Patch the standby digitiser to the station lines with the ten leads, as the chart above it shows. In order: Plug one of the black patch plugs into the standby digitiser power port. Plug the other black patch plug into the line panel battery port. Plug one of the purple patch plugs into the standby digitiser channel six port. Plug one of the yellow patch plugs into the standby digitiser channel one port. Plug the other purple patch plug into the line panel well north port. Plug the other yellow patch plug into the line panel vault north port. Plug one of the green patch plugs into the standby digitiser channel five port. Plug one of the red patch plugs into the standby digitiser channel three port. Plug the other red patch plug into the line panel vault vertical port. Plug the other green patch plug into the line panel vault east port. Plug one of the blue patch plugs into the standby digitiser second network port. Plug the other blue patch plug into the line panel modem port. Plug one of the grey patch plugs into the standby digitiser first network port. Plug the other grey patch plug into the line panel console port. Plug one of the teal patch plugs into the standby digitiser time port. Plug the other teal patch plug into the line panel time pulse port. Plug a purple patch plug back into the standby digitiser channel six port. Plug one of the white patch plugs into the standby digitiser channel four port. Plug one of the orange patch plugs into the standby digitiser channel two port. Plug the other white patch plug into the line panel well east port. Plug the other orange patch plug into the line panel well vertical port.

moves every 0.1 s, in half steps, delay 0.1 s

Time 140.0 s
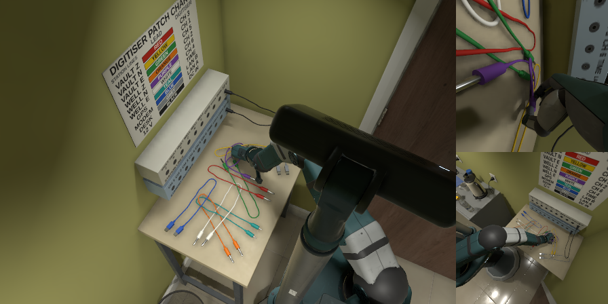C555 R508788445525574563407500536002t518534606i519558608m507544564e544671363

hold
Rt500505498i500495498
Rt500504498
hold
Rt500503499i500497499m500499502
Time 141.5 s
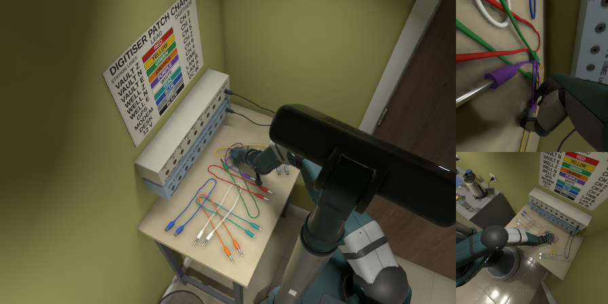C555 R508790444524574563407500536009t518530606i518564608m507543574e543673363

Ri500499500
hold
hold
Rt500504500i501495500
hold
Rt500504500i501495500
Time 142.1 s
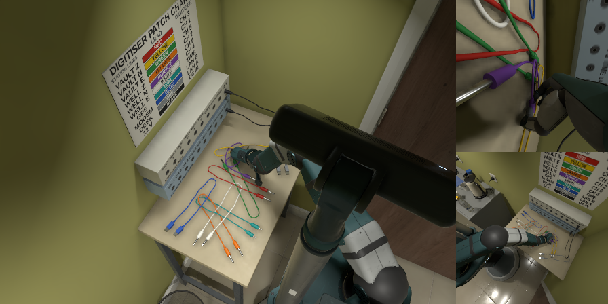C555 R508790444524574563407500536005t518532607i518561608m507543574e543673363

Rt500499500i500499500
Rt500501498i500497498m500500499
Rt501505497i501494497m500500497
Rt500508496i501492496
Rm500500497
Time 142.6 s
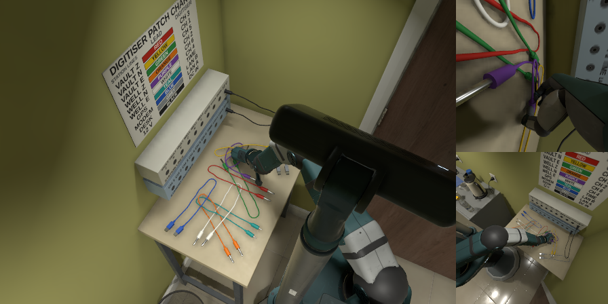C555 R508790444524574563407500536002t518533606i519558607m507543572e543673363

Rt500509496i501492496m500500497
Rm500500497
Rm500500497
Rt501508496m500500497
hold
R500488500m500500497
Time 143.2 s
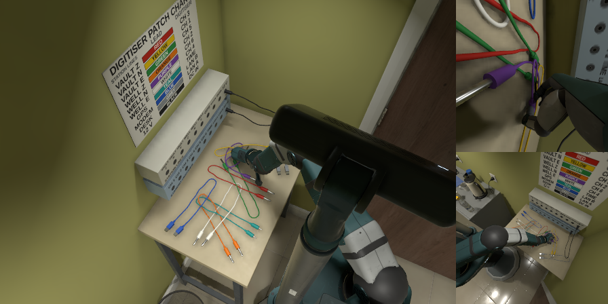C555 R508790444524574563407500536002t518534606i518558608m507544567e543673363

R500468500
R501466498
R501482498m500501498
hold
hold
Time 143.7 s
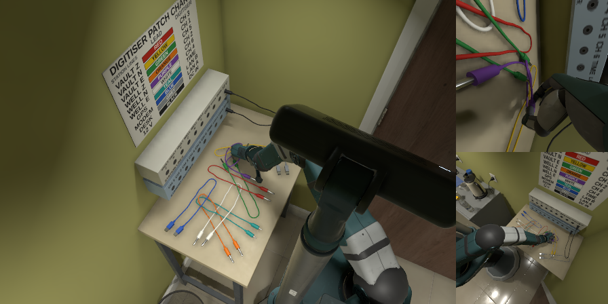C555 R508785444524574563407500536003t518534606i518558608m507544563e544668362

hold
hold
hold
hold
hold
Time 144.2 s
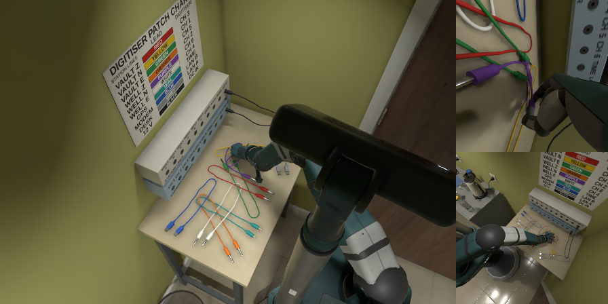C555 R508785444524574563407500536003t518534606i518558608m507545563e544668362

hold
hold
hold
hold
hold
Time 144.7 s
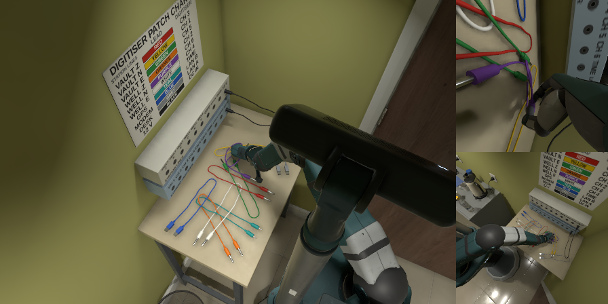C555 R508785444524574563407500536003t518534606i518558608m507545563e544668362

hold
hold
hold
Rt501513493i503488493
Rt501516491i503485491
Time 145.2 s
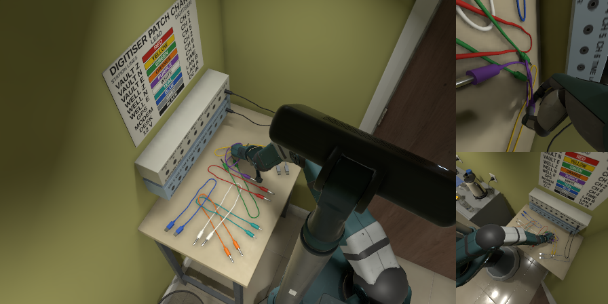C555 R508785444524574563407500536003t518534606i518558608m507545563e544668362

Ri502484490
Rt503516492
Rt504512494i500487492m500501499
Rt505508497i501490495
Rt504506497i500492495
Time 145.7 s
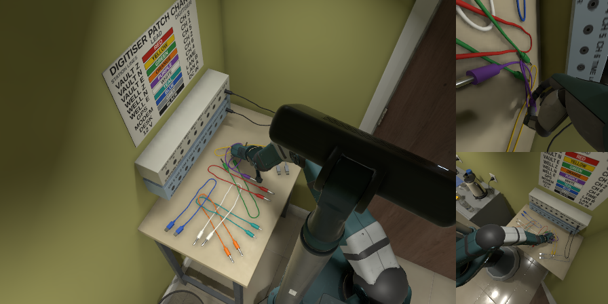C555 R508785444524574563407500536001t516535606i521558608m507545562e544668362

R502496501i499492495
R502482499501498498500
R506464493500496494500
R509440490498494491500
R512420487497494489500
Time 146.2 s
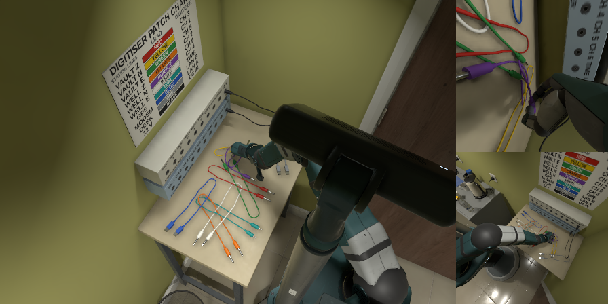C555 R509779443525573563406503534002t519534606i519558608m507545562e545665360

R514410485497494489500t501509496
R516408486497494489500t501510495i502490494
R516408488497494489500t501512494i502488493
R517408490498496491500t501514493i502487492
R517408490498496493500t502515492i503485491
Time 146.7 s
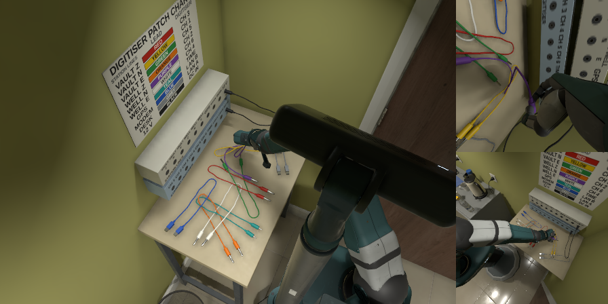C555 R512754439529572564405513528002t519534606i518557608m507545562e551647349

R517408490496496493500t502517491i503484490
R517406490498496493500
R517406490498496493500
R517408490498498493500
R517408492498498493500
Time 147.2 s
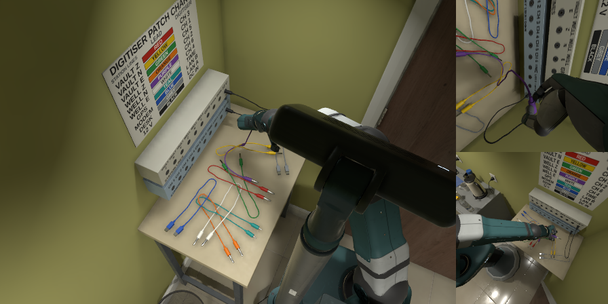C555 R517729436531571564405520524002t519535606i518557608m507545562e559633335

R515408491498498493500
R515408491497498495500
R517408492499498496500
R517410490499498496500
R517410490497498495500
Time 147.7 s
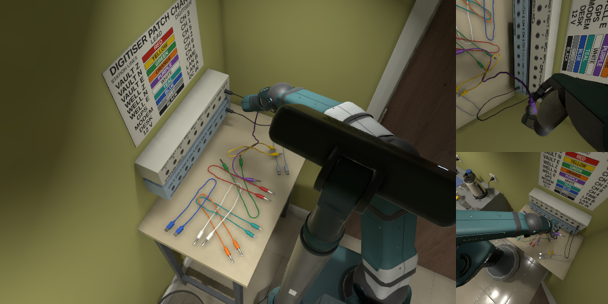C555 R521703433533570564406525522002t519535606i518557608m507545562e565626323

R517414492497498495500
R514432495499498496500
R509454496
R506478500499500498500
hold
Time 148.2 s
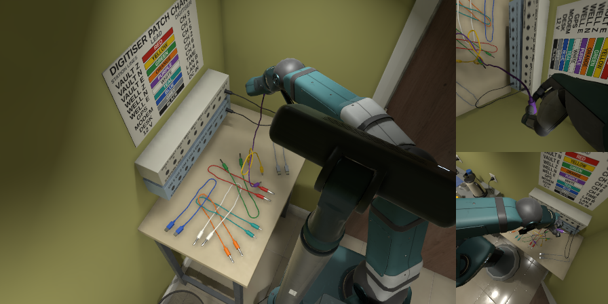C555 R524685431535569563406529520002t519535606i518557608m507545562e569623316

hold
R500500500
hold
hold
hold
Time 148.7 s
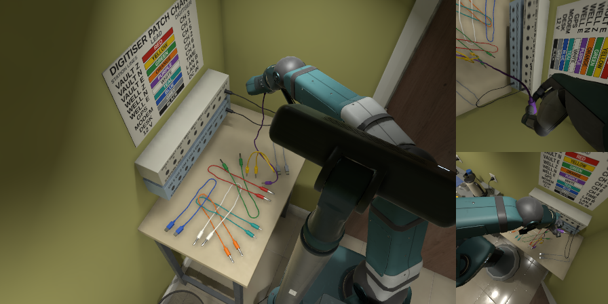C555 R524685431535569563406530520002t519535606i518557608m507545562e569623316

hold
hold
hold
hold
hold
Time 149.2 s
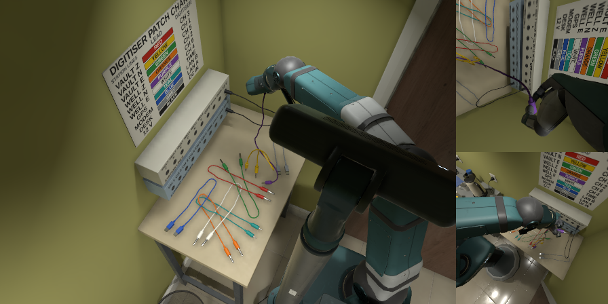C555 R524685432535569563406530520002t519535606i518557608m507545562e569623316

hold
Rt501516491i504484489
hold
hold
hold
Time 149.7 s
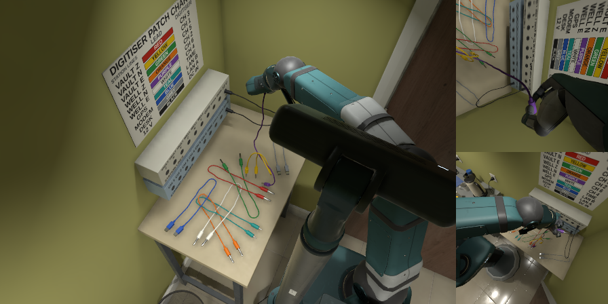C555 R524685432535569563406530520002t519535606i518557608m507545562e569623316

hold
hold
hold
hold
hold
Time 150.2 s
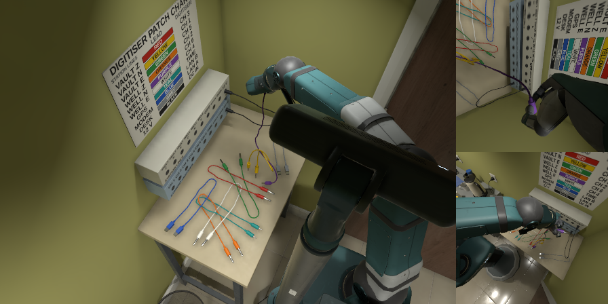C555 R524685432535569563406530520002t519535606i518557608m507545562e569623316

hold
hold
hold
hold
hold
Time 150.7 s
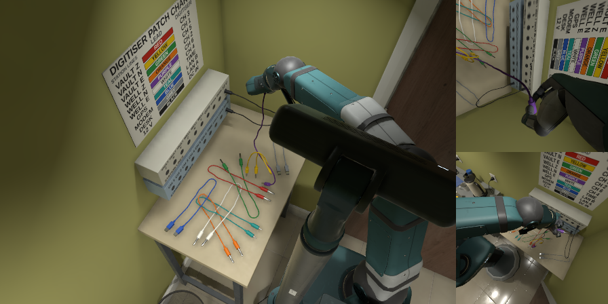C555 R524685432535569563406530520002t519535606i518557608m507545562e569623316

hold
hold
hold
hold
hold
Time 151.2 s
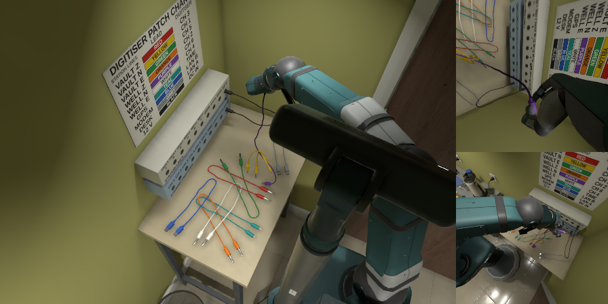C555 R524685432535569563406530520002t519535606i518557608m507545562e569623316

hold
hold
hold
R498488508497504503500
R498476516492510506500
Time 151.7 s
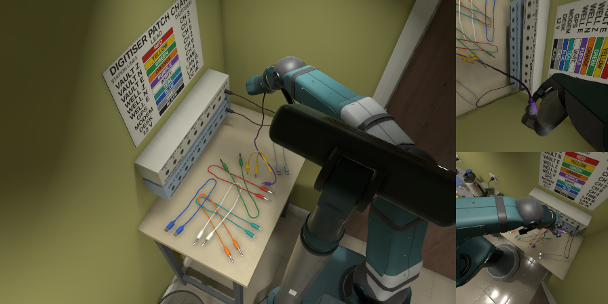C555 R524685432535570563406529520002t519535606i518557608m507545562e569623316

R497466526487516509500
R495454536485520511500t500516492
R496448538485522511500
R496448540484524512500
R496448540484524512500
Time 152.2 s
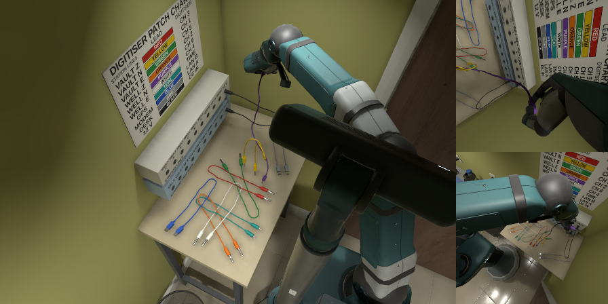C555 R523673440538580547409524533002t518535606i518557608m507545562e565627326

R498452539487524511500
R498460531490518508500
R499472520492512506500
R499484510497508503500
hold
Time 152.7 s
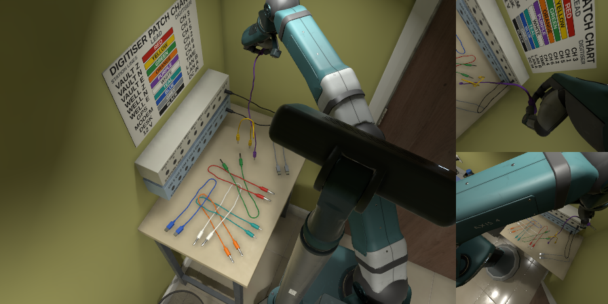C555 R522664447538587531414522546002t518535606i518557608m507545562e559638342

hold
hold
hold
hold
hold
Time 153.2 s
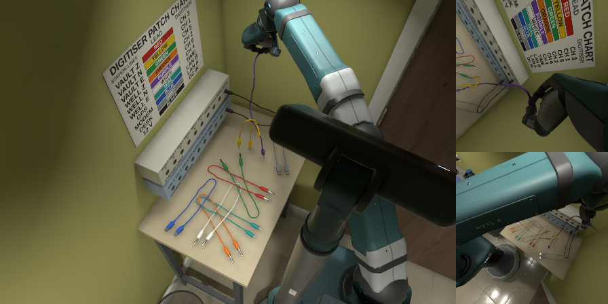C555 R522663447538587531414521547002t518535606i518557608m507545562e559638343

hold
hold
hold
hold
hold
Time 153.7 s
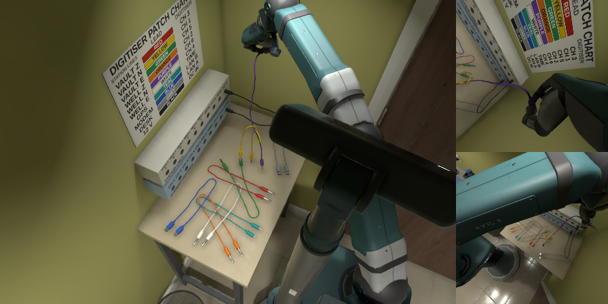C555 R522663447538587531414521547002t518535606i518557608m507545562e559638343

hold
hold
hold
hold
hold
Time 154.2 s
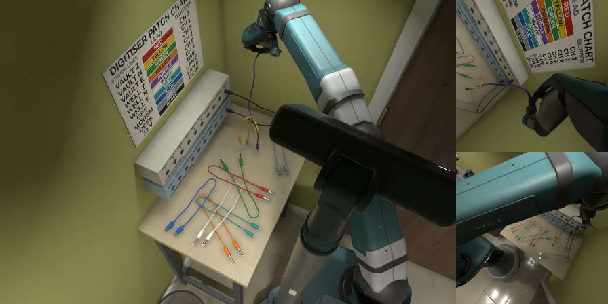C555 R522663447538587531414521547002t518535606i518557608m507545562e559638343

hold
hold
hold
hold
hold
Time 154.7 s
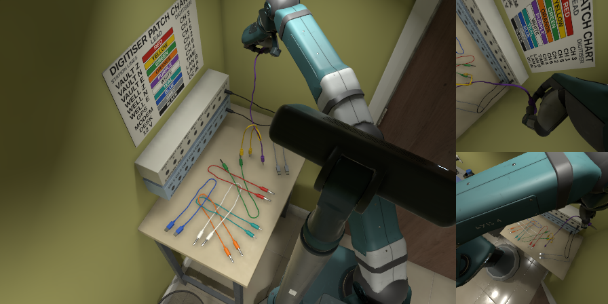C555 R522663447538587531414521547002t518535606i518557608m507545562e559638343

hold
hold
hold
hold
hold
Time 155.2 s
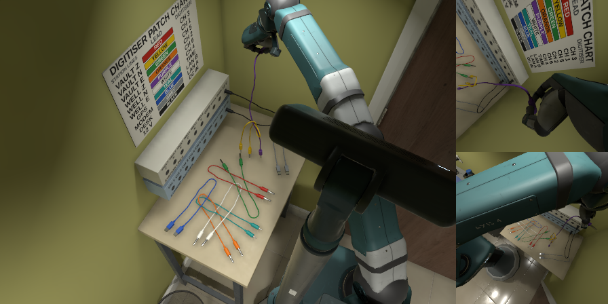C555 R522663447538587531414521547002t518535606i518557608m507545562e559638343

hold
hold
hold
hold
hold
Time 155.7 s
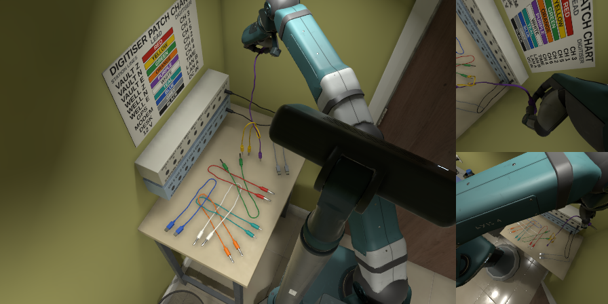C555 R522663447538587531414521547002t518535606i518557608m507545562e559638343

hold
hold
hold
hold
hold
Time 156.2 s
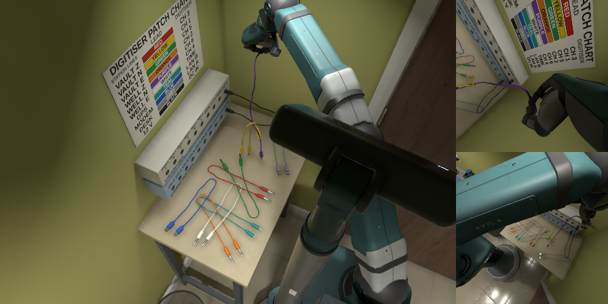C555 R522663447538587531414521547002t518535606i518557608m507545562e559638343

hold
hold
hold
hold
hold
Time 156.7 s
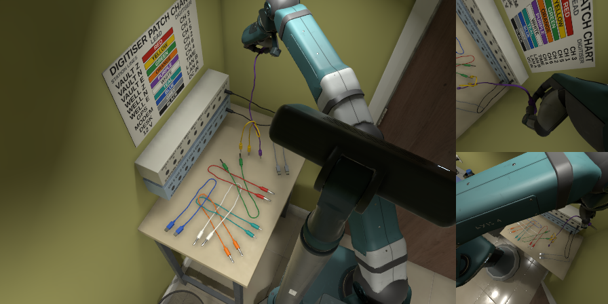C555 R522663447538587531414521547002t518535606i518557608m507545562e559638343

hold
hold
hold
Rt501515492i504483488
hold
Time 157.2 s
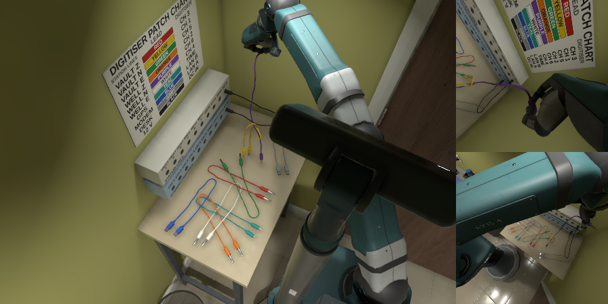C555 R522663447538587531414521547002t518535606i518557608m507545562e559638343

hold
hold
hold
hold
hold
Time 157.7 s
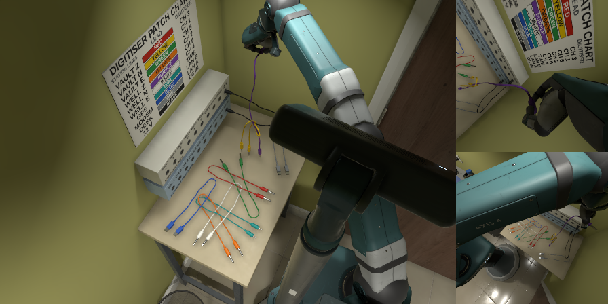C555 R522663447538587531414521547002t518535606i518557608m507545562e559638343

hold
hold
hold
hold
hold
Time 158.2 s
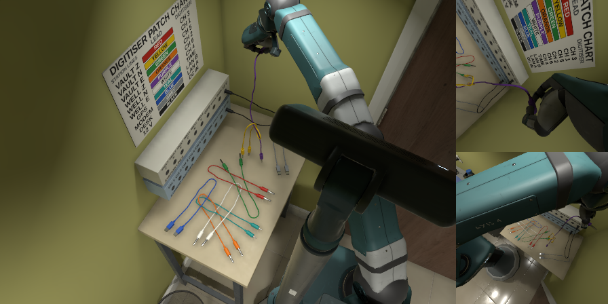C555 R522663447538587531414521547002t518535606i518557608m507545562e559638343

hold
hold
hold
hold
hold
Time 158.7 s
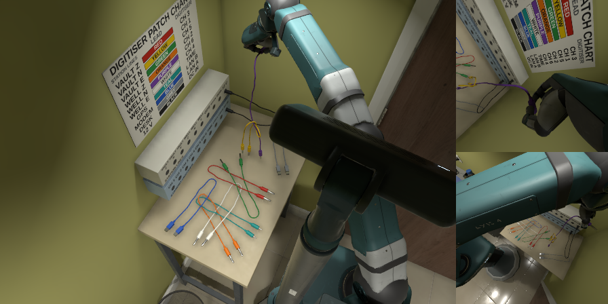C555 R522663447538587531414521547002t518535606i518557608m507545562e559638343

hold
hold
hold
hold
hold
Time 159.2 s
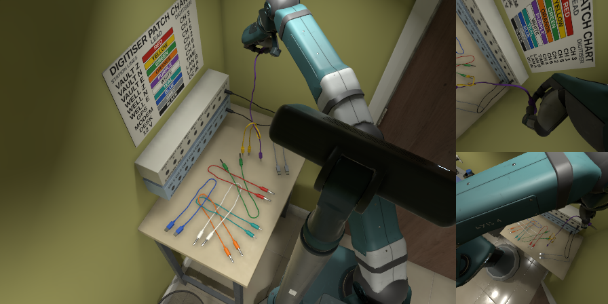C555 R522663447538587531414521547002t518535606i518557608m507545562e559638343

hold
hold
hold
hold
hold
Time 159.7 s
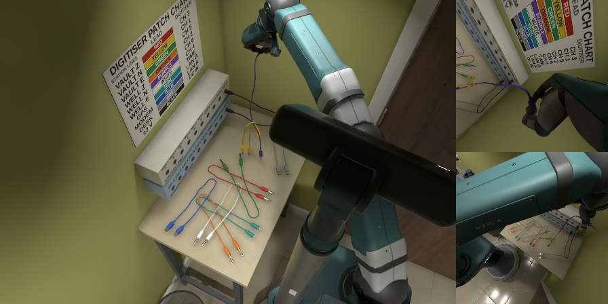C555 R522663447538587531414521547002t518535606i518557608m507545562e559638343

hold
hold
hold
hold
hold
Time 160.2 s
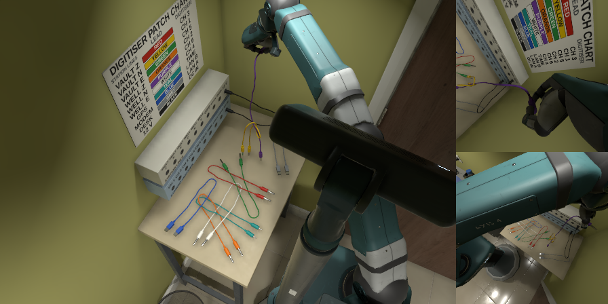C555 R522663447538587531414521547002t518535606i518557608m507545562e559638343

hold
hold
hold
hold
hold
